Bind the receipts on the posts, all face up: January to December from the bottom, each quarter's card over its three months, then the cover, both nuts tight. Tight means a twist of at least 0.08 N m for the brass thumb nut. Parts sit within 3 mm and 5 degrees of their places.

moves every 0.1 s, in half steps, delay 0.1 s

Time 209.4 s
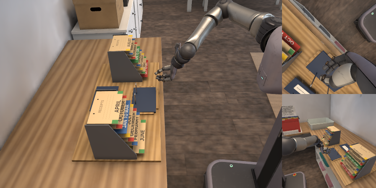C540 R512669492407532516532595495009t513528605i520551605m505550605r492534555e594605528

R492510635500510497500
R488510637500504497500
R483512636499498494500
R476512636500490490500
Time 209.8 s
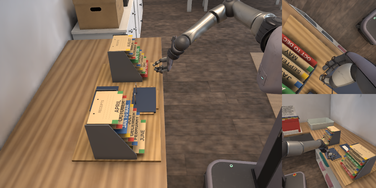C540 R510671514408535520534594492009t513528605i520551605m505550605r492534555e602605531

R465508630498482486500
R454502612499476484500
R444496588498476486500e446504483
R443494558499480487500e441512480
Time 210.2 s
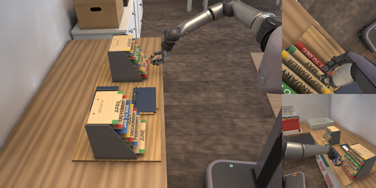C540 R504673533410542511542591495009t513528605i520551605m505550605r492534555e602604531

R450492535499486492500e446512479
R466494517499492494500
hold
R492496501
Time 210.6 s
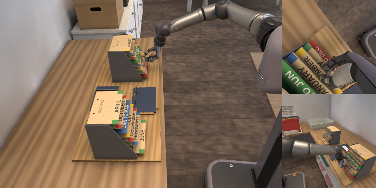C540 R496672540412547504547588498009t513528605i520551605m505550605r492534555e593606528

hold
hold
hold
R496498492
R489496487
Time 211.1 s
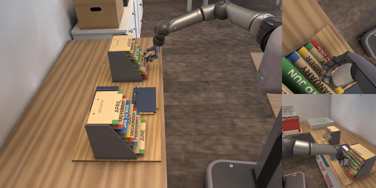C540 R496672540412547504547588498009t513528605i520551605m505550605r492534555e592606527

R484496488
R481496492
R478498496
R477498498
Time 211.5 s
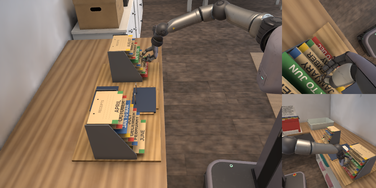C540 R493672538412547504547588498009t513528605i520551605m505550605r492534555e590606526

R481498499
hold
R497498498502498501500
hold
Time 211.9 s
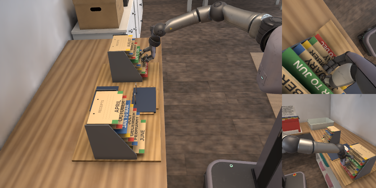C540 R490672538412547504547588498009t513528605i520551605m505550605r492534555e587607524

hold
R501498498500500500500
Rt500505500i500496500m500495500
hold
Rt500505500i500495500m500495500
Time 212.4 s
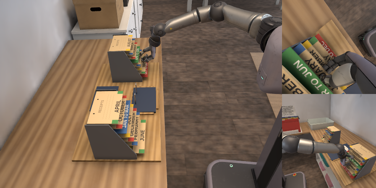C540 R490672538412547503547588498008t513529605i520550605m505549605r492534555e587607524

Rt500500499i500495500m500499500
Rt500502499i500498500m500499499
Rt501511496i499497498m500495497r500500499
Rt502520493i498494497m499492496r500500497
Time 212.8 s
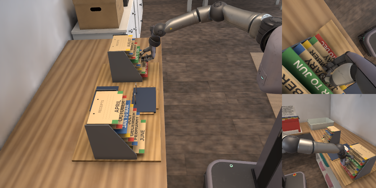C540 R490672538412547503547588498003t513530605i520546606m505546606r492534555e587607524

Rt503524489i497490495m499489494
Rt503522490
Rr500500498
R508498499502500501500t503520491r500500498
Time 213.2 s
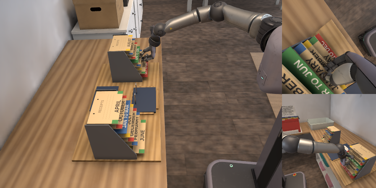C540 R490672538412547503547589498000t513534604i519546605m505546605r492534553e587607524

R518498498501500506500r500500498
R536500499501500513500
R551500497502500521500r500500498
R575500495502500528500
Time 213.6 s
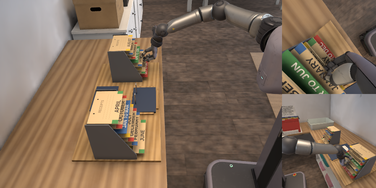C540 R493672539410543504543590499000t513534604i519546605m506546605r492534550e590606526

R599498493501500536500
R617498488500500537500r500501498
R629498485500500534500
R616498463500498527500
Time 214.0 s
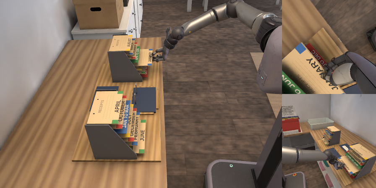C540 R508672539404526504526596499000t513534604i519545605m505545605r492534548e608607533

R589502431500498520500
R554504398501498513500t502521490m499492496r499501499
R523508376500500510500
R507510367
